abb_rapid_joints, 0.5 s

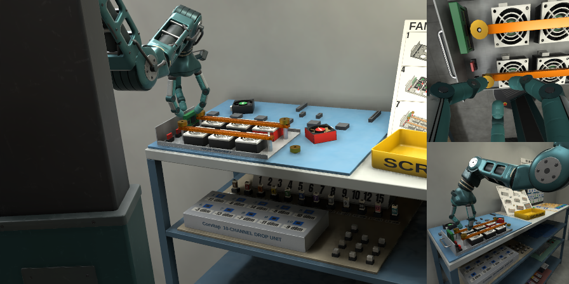R joints 18 24 83 28 -78 135, 553 -96 982, 0 0 -100, -88 -48 0, 36, tips 0 -26 152, 23 13 153, -23 13 152. Torso joints 834. Base. Camera -938 -363 1444, 93 13 -35, 10 -99 -11
MoveAbsJ [17.5,24.1,82.7,28.1,-78.3,135.3], vmax, fine, tool0;
g_MoveTo 36.2;
Set_thumb [0.0,-26.0,152.2];
Set_index [23.1,13.3,152.8];
Set_middle [-23.0,13.3,152.5];
Set_torso [834.1];
Set_base [0.0,0.0,0.0];

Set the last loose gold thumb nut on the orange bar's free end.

MoveAbsJ [26.2,33.4,66.7,41.0,-102.5,91.2], vmax, fine, tool0;
g_MoveTo 36.3;
Set_index [22.9,13.2,152.9];
Set_middle [-23.0,13.0,152.5];
